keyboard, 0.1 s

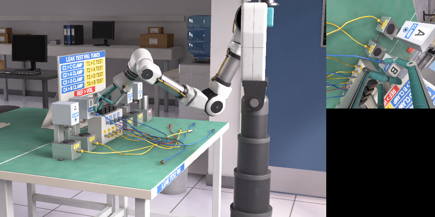R -265 386 2025, -63 74 23, -70 -67 26, 49, tips 0 53 154, 18 9 199, -17 10 200. Base. Camera 562, 0 18 98, 100 0 0

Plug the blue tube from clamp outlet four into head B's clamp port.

> a1 f5 x1
